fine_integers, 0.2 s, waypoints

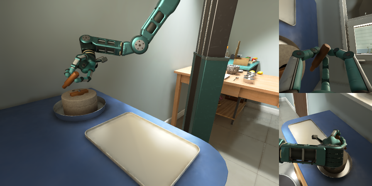R 498 301 185, 12 96 -24, 69 9 72, 21, tips 0 -26 154, 13 7 149, -13 8 149. Base. Camera 189 869 347, 6 -93 -36, -100 -8 3
49794,30092,18451,-9298,-20123,-16591,2091,0,-2635,15360,1288,744,14926,-1302,752,14921,0,0,0

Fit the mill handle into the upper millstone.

51086,28553,19118,-10831,-18280,-17060,619,0,-740,14584,389,244,14426,-611,57,14430,21,0,0
